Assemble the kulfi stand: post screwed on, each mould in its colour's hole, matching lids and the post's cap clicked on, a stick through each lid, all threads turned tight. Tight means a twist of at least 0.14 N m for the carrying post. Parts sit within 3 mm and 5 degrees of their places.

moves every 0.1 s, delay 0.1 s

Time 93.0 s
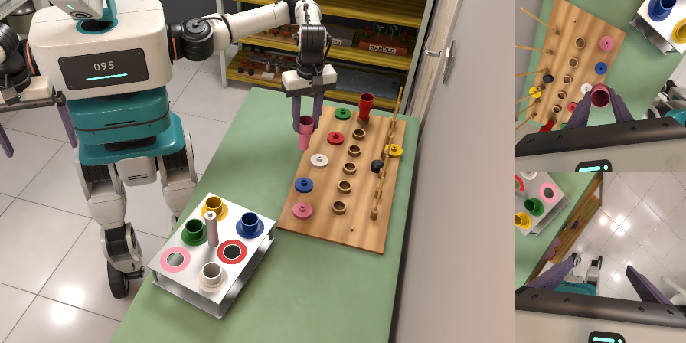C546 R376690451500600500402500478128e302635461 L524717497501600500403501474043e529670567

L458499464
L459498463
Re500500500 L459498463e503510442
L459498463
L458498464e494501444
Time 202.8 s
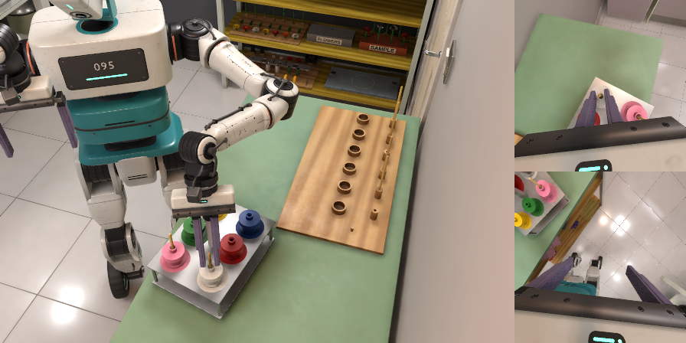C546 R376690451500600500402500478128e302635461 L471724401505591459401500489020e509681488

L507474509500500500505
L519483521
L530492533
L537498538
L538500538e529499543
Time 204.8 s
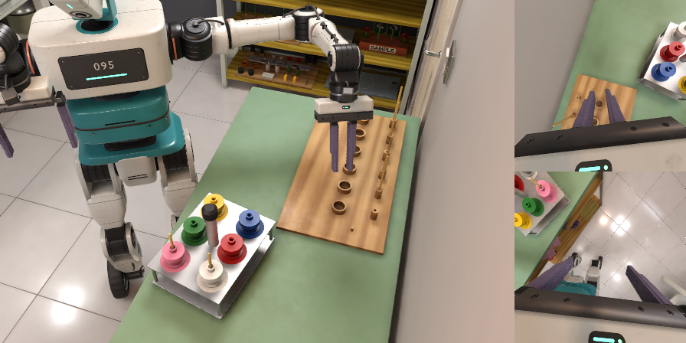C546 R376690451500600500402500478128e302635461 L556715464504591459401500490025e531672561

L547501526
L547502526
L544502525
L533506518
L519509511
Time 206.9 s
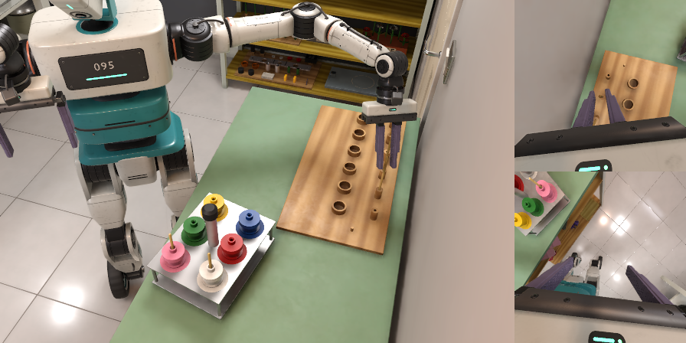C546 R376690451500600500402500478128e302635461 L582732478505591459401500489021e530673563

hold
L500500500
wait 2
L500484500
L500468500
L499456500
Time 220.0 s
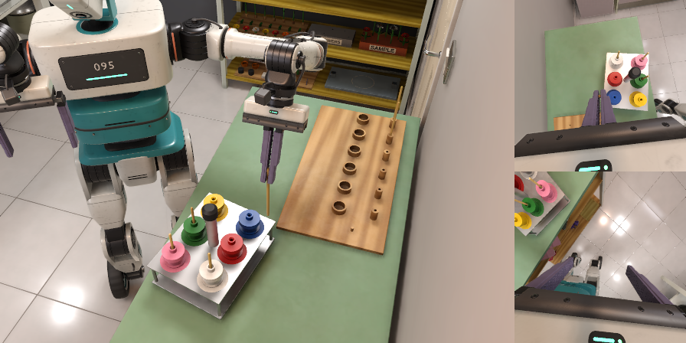C546 R376690451500600500402500478128e302635461 L494697428487592462405500533005e528672517

L454502473499506501500e485496467
L466506480499504500500e488498477
L479510488
L491506495
L498501499
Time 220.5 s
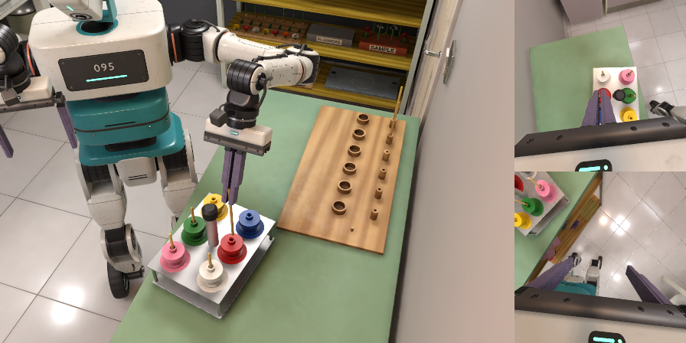C546 R376690451500600500402500478128e302635461 L481700420485591462407500537005e523671505

hold
L500500500500501500500
hold
hold
L500506500
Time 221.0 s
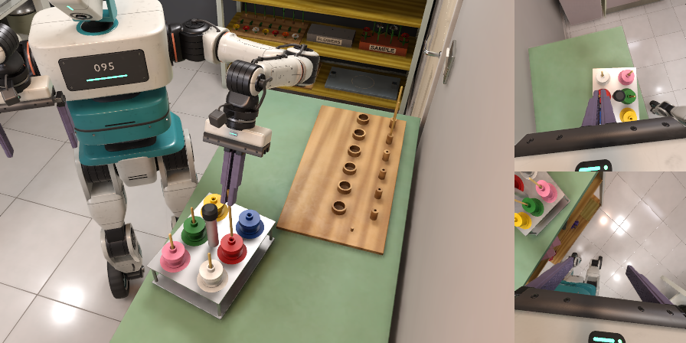C546 R376690451500600500402500478128e302635461 L481700420485591462407500538005e523671505

L499511499
L500514499
L501517500
L501529500
L500541500
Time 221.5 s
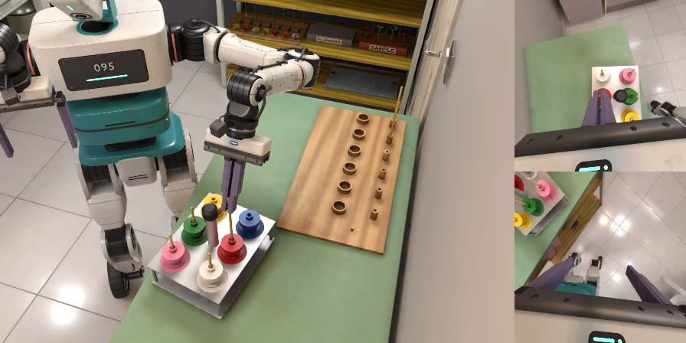C546 R376690451500600500402500478128e302635461 L481710420485591462407500538005e524676507

L500546500
L500545500
L500533500
L500520500500500500515
L500509501
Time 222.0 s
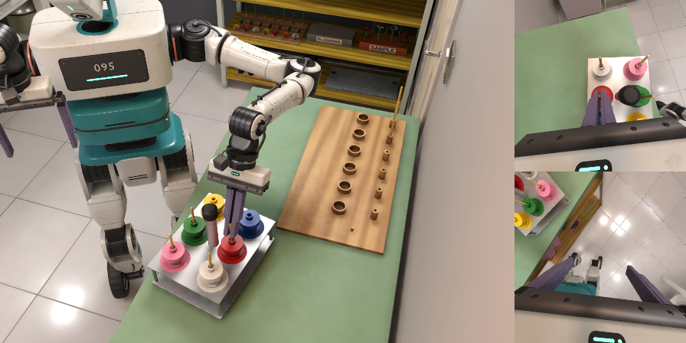C546 R376690451500600500402500478128e302635461 L481729420485591462407500538005e525683510

hold
L500500500
hold
hold
hold
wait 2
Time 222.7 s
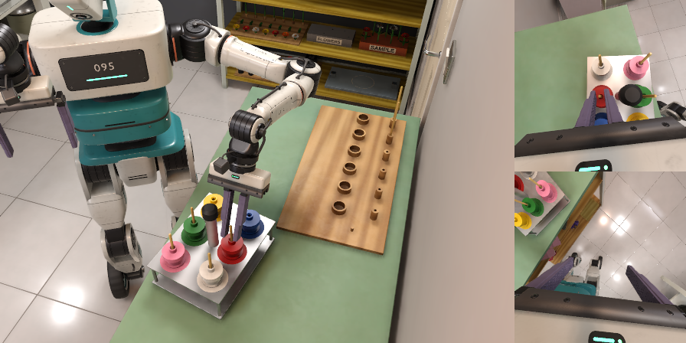C546 R376690451500600500402500478128e302635461 L481730420485591462407500538020e525684510

L502487503
L505476507500499500505e504487506
L514475520500498500500
L522482534500497500500
L528490541500495500500
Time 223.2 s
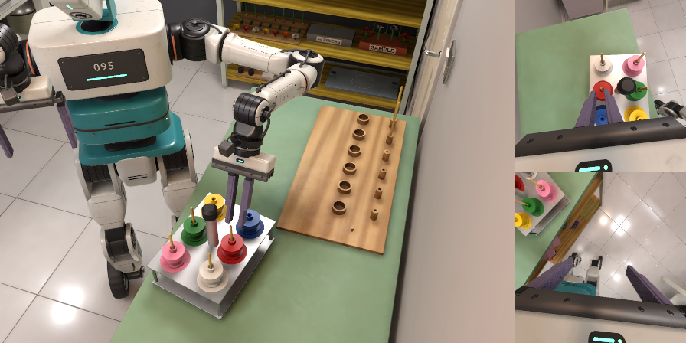C546 R376690451500600500402500478128e302635461 L488720431486591461406500534023e529679519

L530496543500493500500
L531498542501493500500
L533499541501494500500
L534499540501494500500
L535499539501493500500
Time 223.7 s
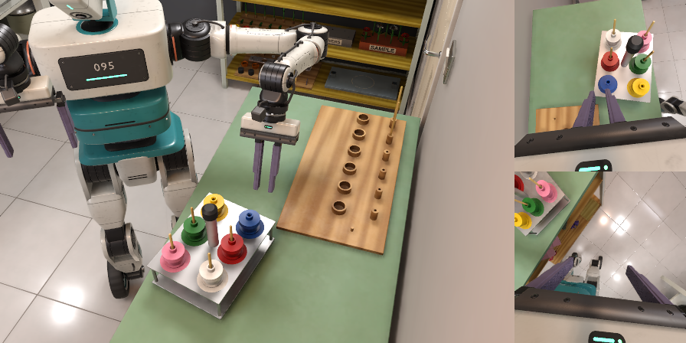C546 R376690451500600500402500478128e302635461 L504719451491591460403501523025e533676547

L537498538500493500500
L538499537500493500500
L539499536501493500500
L540499535501493500500
L541499534500494500500
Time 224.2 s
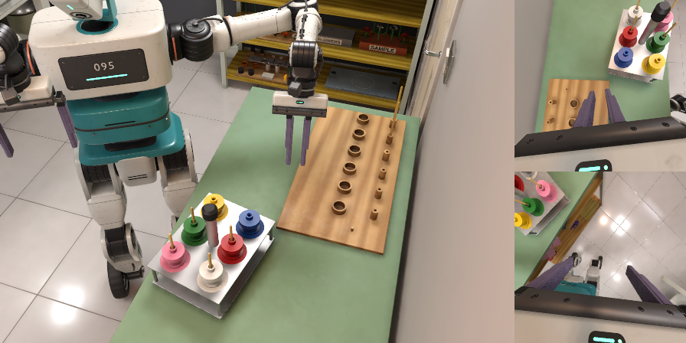C546 R376690451500600500402500478128e302635461 L525718472496591459400500510025e527670573

L541499534500494500500e486497529
L541499534501493500500
L541499533501493500500
L540499534500493500500
L541499534500493499500
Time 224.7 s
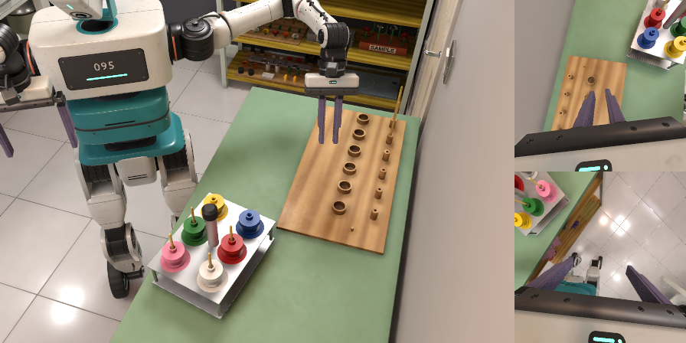C546 R376690451500600500402500478128e302635461 L549717493501591459400500496025e519668587

L541498534500493499500
L541499534501493500500e495502507
L541499534501493500500
L541498533500493500500
L541498534500493499500
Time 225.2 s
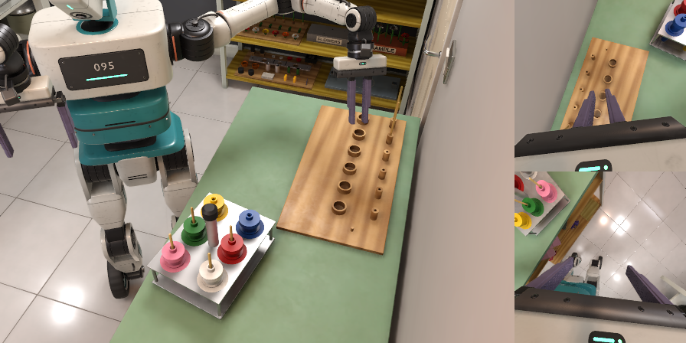C546 R376690451500600500402500478128e302635461 L571716511506591459401499483025e516668592

L541499534501493499500
L541499534501493499500
L541499533500493499500
L541500533500493499500
L538501531501493500500
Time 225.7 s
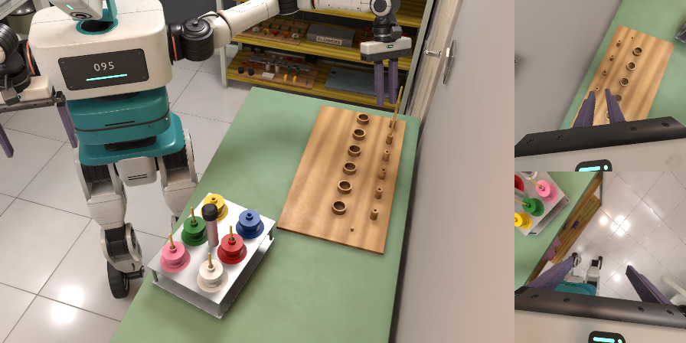C546 R376690451500600500402500478128e302635461 L591716529511591460404500472025e518668589

L528505523
L517509514501498499500
L508506506
hold
hold
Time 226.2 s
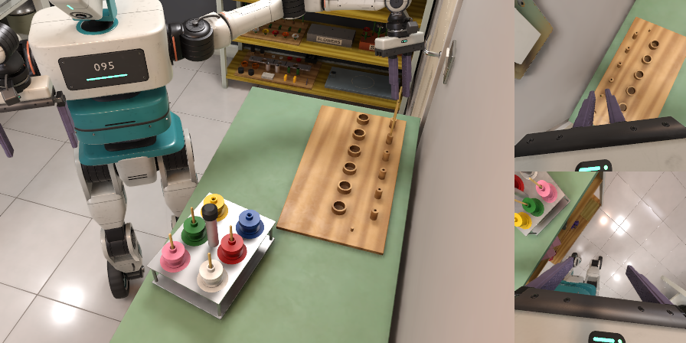C546 R376690451500600500402500478128e302635461 L600718536513591462405500468025e521669585

hold
hold
L501516499
L501531498
L500532498
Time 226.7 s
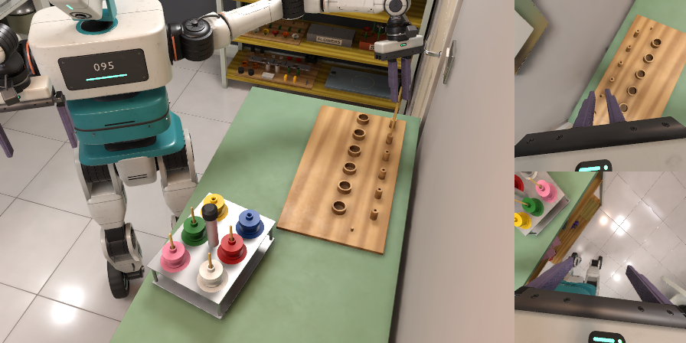C546 R376690451500600500402500478128e302635461 L600727535513591462405500468025e520670585

L500525499
L500514500
hold
hold
L500500500500500500475
hold
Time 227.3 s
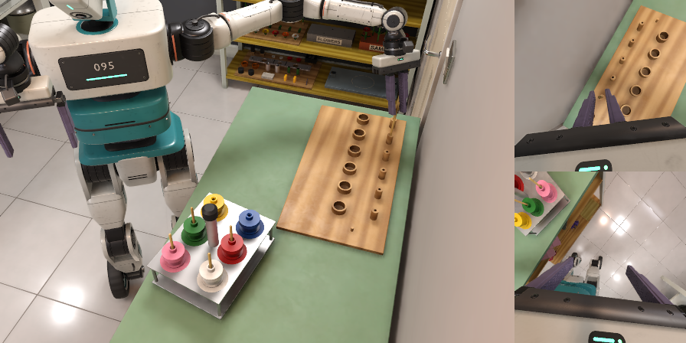C546 R376690451500600500402500478128e302635461 L600732535513591462405500468025e520672586

hold
hold
hold
hold
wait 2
L500483500
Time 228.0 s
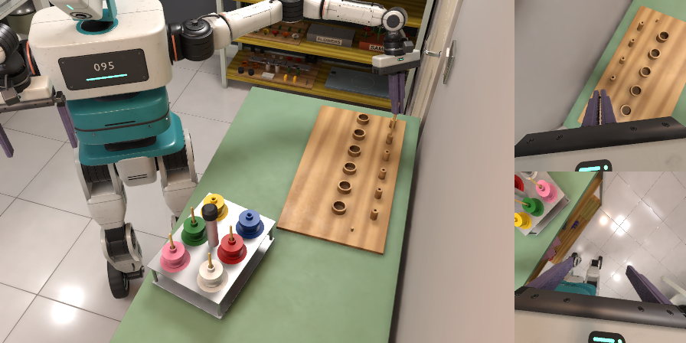C546 R376690451500600500402500478128e302635461 L600732535513591462405500468005e520672586

L500465500
L498453499
L496448496
L490448491
L483453483
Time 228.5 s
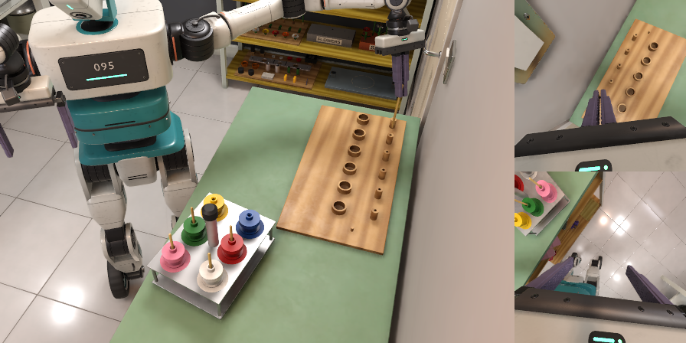C546 R376690451500600500402500478128e302635461 L599710534513591462405501468005e521666584

L474464474
L466476467
L462488463
L459497462499500501500
L457501463
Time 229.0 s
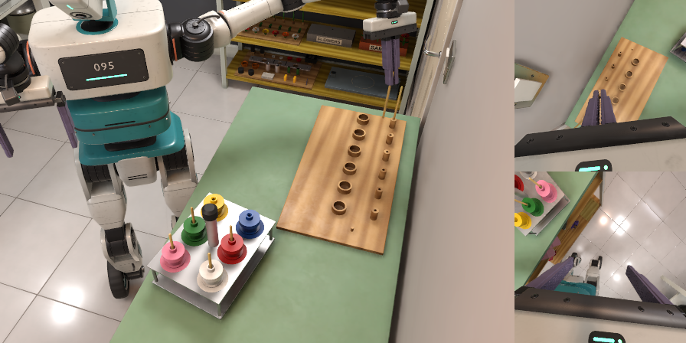C546 R376690451500600500402500478128e302635461 L582696518514592462405501468005e519664587

L455501466499500501500
L454500468
L453500469
L452501470e503503497
L451501471e505503494
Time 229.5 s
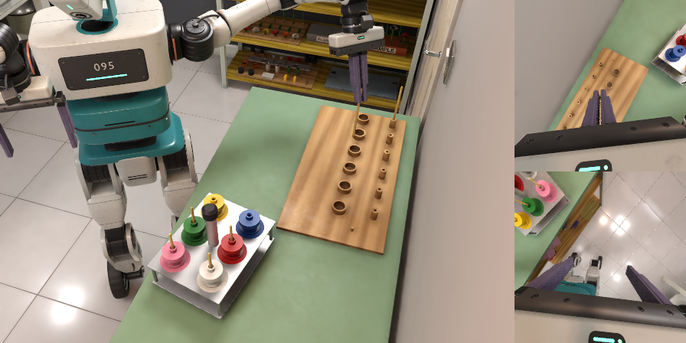C546 R376690451500600500402500478128e302635461 L558696500514591462406501467005e518664587

L451501473e507502490
L450501474500500501500
L450500474
L450501474
L451501473
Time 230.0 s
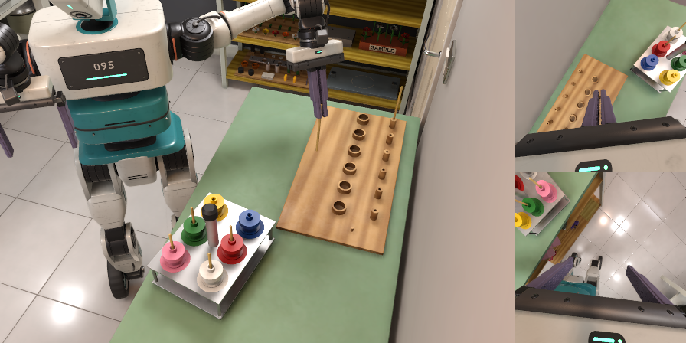C546 R376690451500600500402500478128e302635461 L531697485515591462406501467005e524665578

L451500473
L451500474
L451500474500499501500
L451501474e507523420
L450501473e498509426
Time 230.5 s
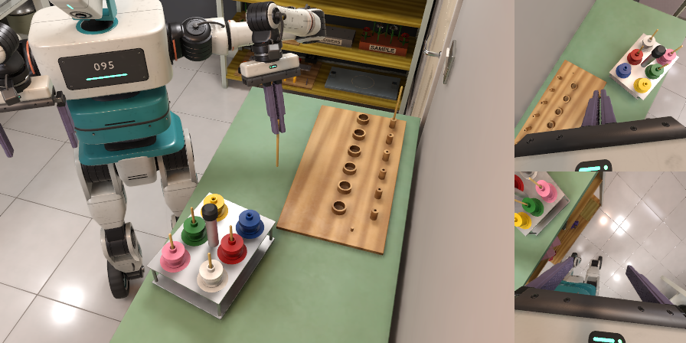C546 R376690451500600500402500478128e302635461 L502697469514592462406500466005e533676542

L449500474e492495434
Re500502500 L449500474e487486443
L451501474e482479449
L453502475499500501500e481475458
L465506482e486481474
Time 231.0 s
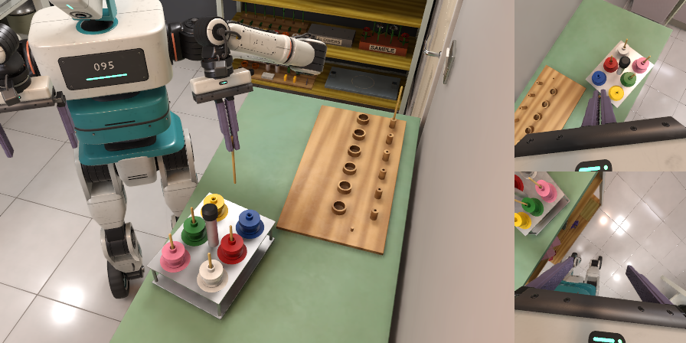C546 R376690451500600500402500478128e302635461 L475697454515591462406501465005e525668511

L479509489e492489488
L491507495e498495498
hold
hold
hold
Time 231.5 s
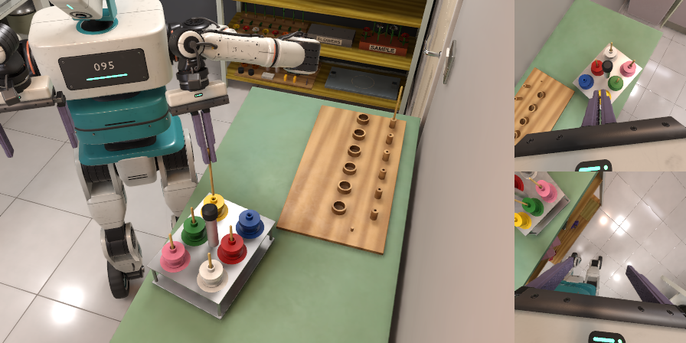C546 R376690451500600500402500478128e302635461 L469700451514591462406500466005e523665508

hold
L499506500
L499512500e500500502
L499514500e502498505
L500516500e502500505
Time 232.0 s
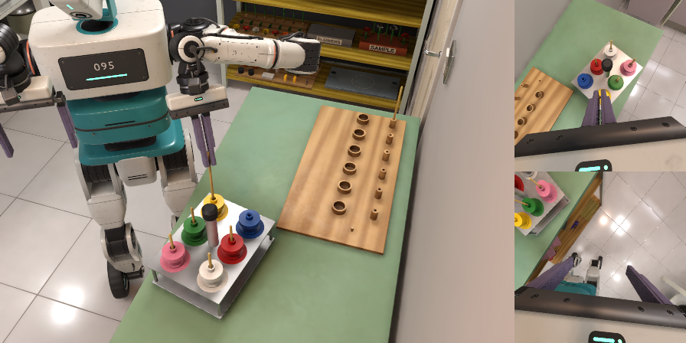C546 R376690451500600500402500478128e302635461 L469704451514591462406500466005e524665509

L501528500
L501541500
L500547500
L500545500
L500533500
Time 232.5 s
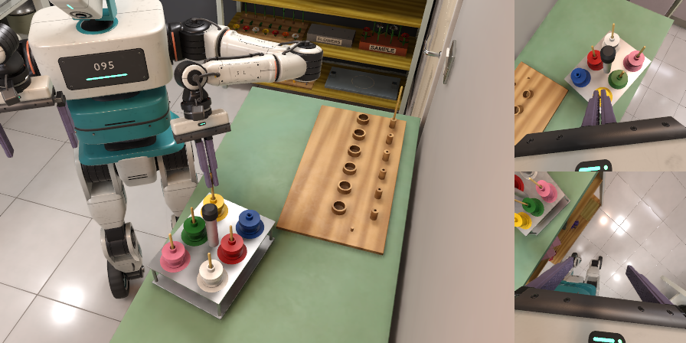C546 R376690451500600500402500478128e302635461 L469727451514591462406500466005e526674511

L500519500500500500515
L500509500
hold
hold
hold
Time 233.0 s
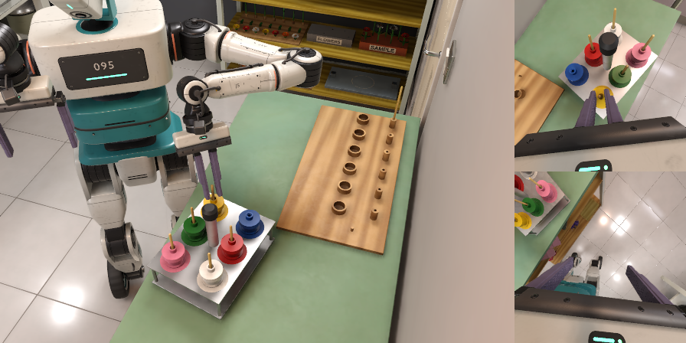C546 R376690451500600500402500478128e302635461 L469730451514591462406500466020e526677511

hold
hold
hold
hold
hold
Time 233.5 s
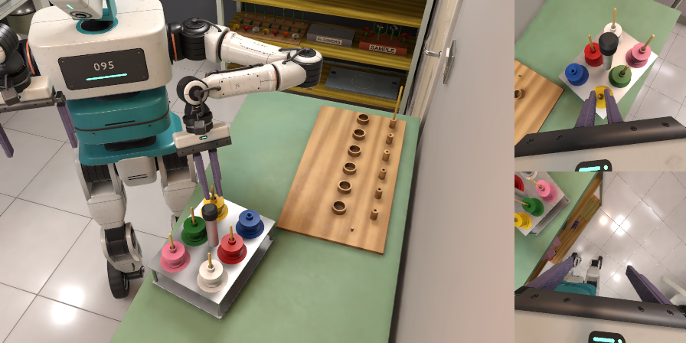C546 R376690451500600500402500478128e302635461 L469730451514591462406500466020e526677511

hold
L500484500
L500468501
L504463504e502482504
L512466509500500500505e504483513
L526476518500498500500e512491532
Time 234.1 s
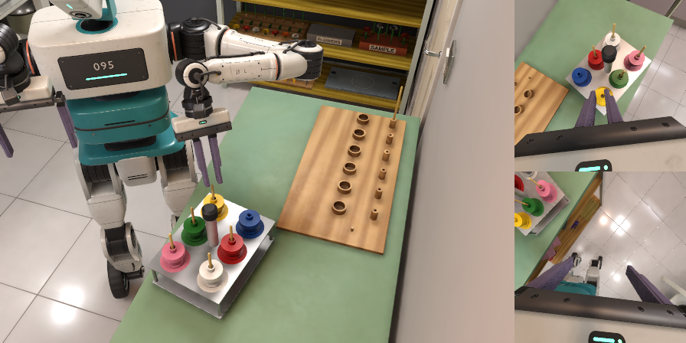C546 R376690451500600500402500478128e302635461 L473714454514591461406500465020e527670514

L537487527500497500500
L542495531500497500500
L544499532501496500500
L544501532501496499500
L543502532500496499500
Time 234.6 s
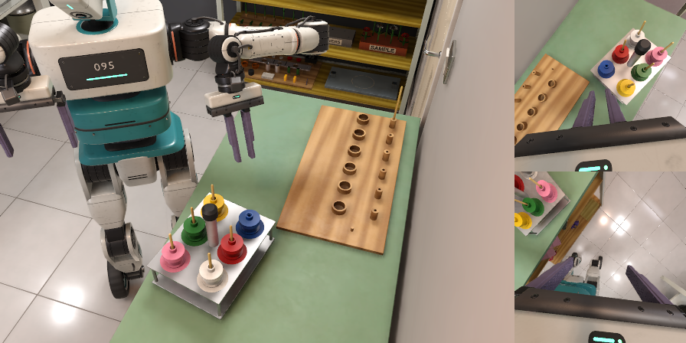C546 R376690451500600500402500478128e302635461 L493712470516591462408500460025e533672546

L543502532500496500500
L543501532501496500500
L544501532501496499500
Re500499500 L544501532500496499500e478509552
L544501532500496500500e476510546
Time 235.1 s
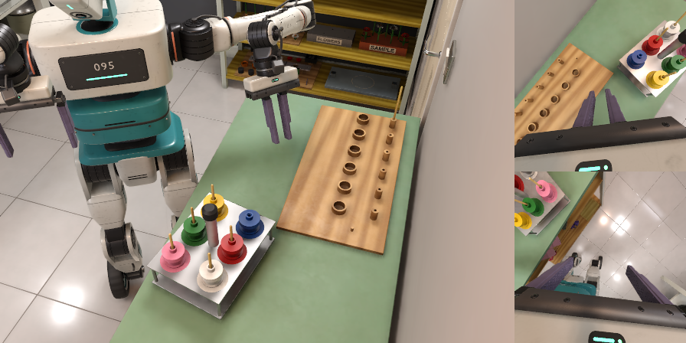C546 R376690451500600500402500478128e302635461 L517713487519591464411500454025e524676580

L544501532500496500500e476509538
L543502532501496500500e478507531
L543501532501496499500e480506525
L544501532500496499500e481504521
L544502532500495499500e484505517
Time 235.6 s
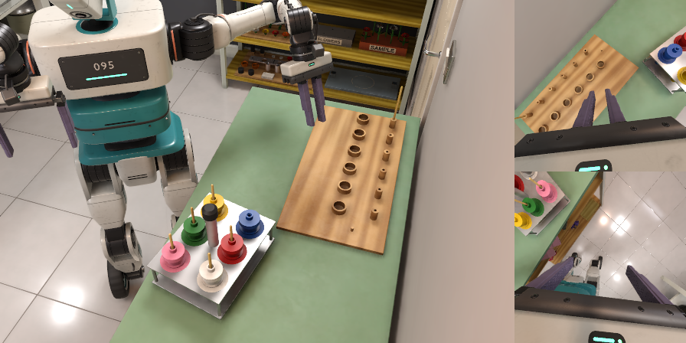C546 R376690451500600500402500478128e302635461 L543714507521591465415499447025e511680597

L544501532500496499500e487504513
L543501532501496499500e492503507
L543501532501496500500e494501506
L543502532500496500500e496500504
L544501532500496499500e499499501
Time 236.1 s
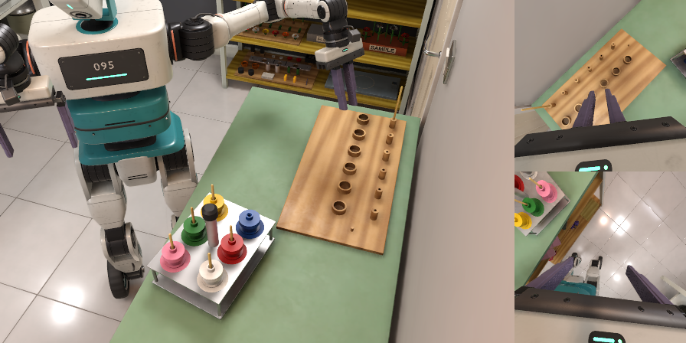C546 R376690451500600500402500478128e302635461 L564715523523591466419499442025e507681601

L544500531501496499500e502500498
L543501531501495499500
L543502531500495499500
L544501532500496499500
L544500531501496499500
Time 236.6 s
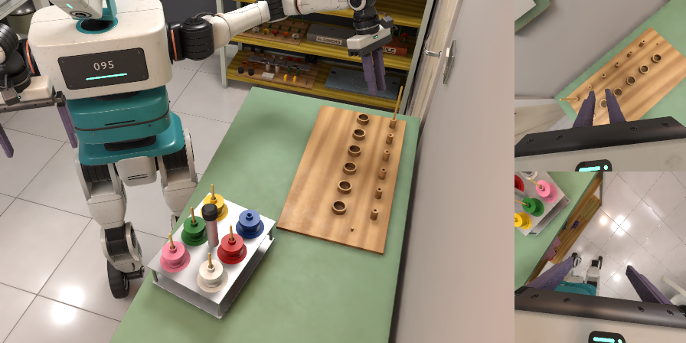C546 R376690451500600500402500478128e302635461 L588715541526591468423499436025e510680599

L543502530501496499500
L541503529500496499500
L531506522
L519509512
L509506504501499499500
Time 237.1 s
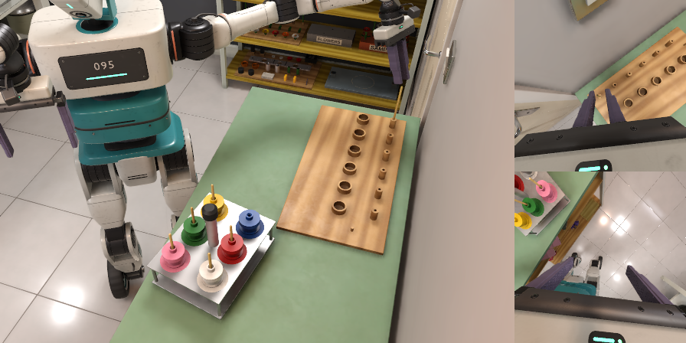C546 R376690451500600500402500478128e302635461 L606718555527591469427499432025e517677591

hold
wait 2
L500500500
hold
hold
L500515499
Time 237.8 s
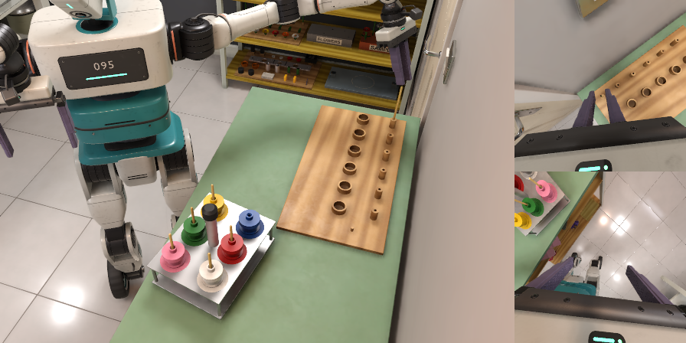C546 R376690451500600500402500478128e302635461 L606719555528591470427500432025e517677591

L500530499
L501532499
L500526500
L499515500
hold
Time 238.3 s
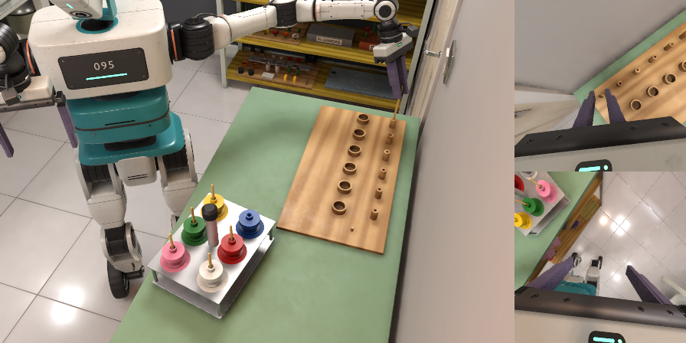C546 R376690451500600500402500478128e302635461 L606732555528591470427500431025e515681592

hold
L500500500500500500475
hold
hold
hold
hold
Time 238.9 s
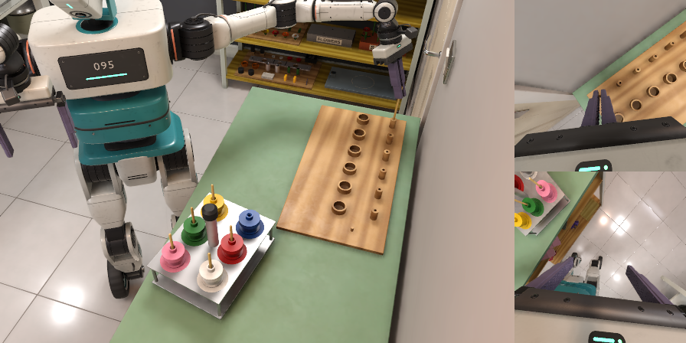C546 R376690451500600500402500478128e302635461 L606732555528591470427500432005e515681592

hold
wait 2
L500484500e502498498
L500467500e504493496
L499455499
L496450496
